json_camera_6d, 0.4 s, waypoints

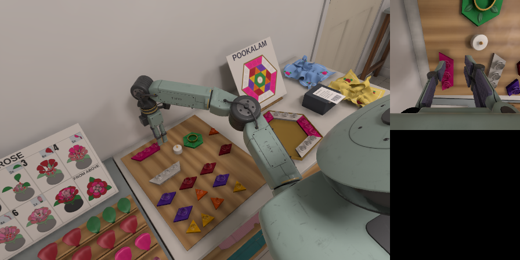R -154 30 987, 12 72 68, 62 48 -62, 42. Base. Camera 761, -12 -72 -68
{"arm": {"position": [-0.154, 0.030, 0.987], "rotation": [0.776, -0.499, 0.386, 0.619, 0.481, -0.621], "gripper": 0.042}, "base": [0.000, 0.000, 0.000]}

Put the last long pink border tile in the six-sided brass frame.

{"arm": {"position": [-0.215, 0.046, 0.982], "rotation": [0.781, -0.494, 0.381, 0.612, 0.487, -0.623], "gripper": 0.042}, "base": [0.000, 0.000, 0.000]}
